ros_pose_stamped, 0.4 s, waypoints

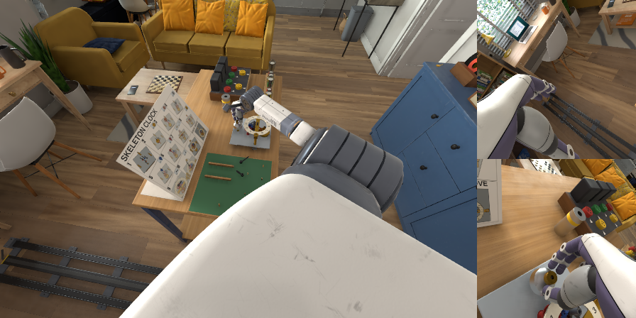R 518 -589 103, 0 0 -100, 88 -47 0, 25, tips 16 25 125, 24 65 125, 6 65 125, -10 40 66, -21 39 60. L 538 151 493, 0 0 -100, -100 0 0, 96, tips 15 12 123, 21 -106 124, 4 -106 125, -13 -107 122, -28 -104 102. Base. Head -52 55. Camera 93 -56 738, 36 -45 -82, -78 -62 0
right_pose: {position: {x: 0.5179, y: -0.5890, z: 0.1026}, orientation: {x: 0.857, y: 0.515, z: 0.001, w: 0.001}}
right_gripper: {position: 0.0253}
right_thumb: {thumb_x: 0.0158, thumb_y: 0.0248, thumb_z: 0.1249}
right_index: {index_x: 0.0239, index_y: 0.0650, index_z: 0.1251}
right_middle: {middle_x: 0.0062, middle_y: 0.0651, middle_z: 0.1253}
right_ring: {ring_x: -0.0096, ring_y: 0.0404, ring_z: 0.0663}
right_little: {little_x: -0.0214, little_y: 0.0391, little_z: 0.0599}
left_pose: {position: {x: 0.5382, y: 0.1510, z: 0.4930}, orientation: {x: 0.707, y: -0.707, z: 0.000, w: 0.000}}
left_gripper: {position: 0.0960}
left_thumb: {thumb_x: 0.0151, thumb_y: 0.0120, thumb_z: 0.1231}
left_index: {index_x: 0.0211, index_y: -0.1056, index_z: 0.1242}
left_middle: {middle_x: 0.0040, middle_y: -0.1062, middle_z: 0.1253}
left_ring: {ring_x: -0.0125, ring_y: -0.1069, ring_z: 0.1215}
left_little: {little_x: -0.0281, little_y: -0.1044, little_z: 0.1022}
base: {forward: 0.0000, left: 0.0000, turn_left: 0.000}
head: {pan: -0.901, tilt: 0.959}

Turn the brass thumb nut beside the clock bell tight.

right_pose: {position: {x: 0.5191, y: -0.5888, z: 0.1020}, orientation: {x: 0.858, y: 0.514, z: 0.000, w: 0.000}}
right_gripper: {position: 0.0222}
right_thumb: {thumb_x: 0.0150, thumb_y: 0.0281, thumb_z: 0.1242}
right_index: {index_x: 0.0239, index_y: 0.0650, index_z: 0.1250}
right_ring: {ring_x: -0.0095, ring_y: 0.0402, ring_z: 0.0656}
right_little: {little_x: -0.0212, little_y: 0.0391, little_z: 0.0600}
left_pose: {position: {x: 0.5393, y: 0.1507, z: 0.4929}, orientation: {x: 0.707, y: -0.707, z: 0.000, w: 0.000}}
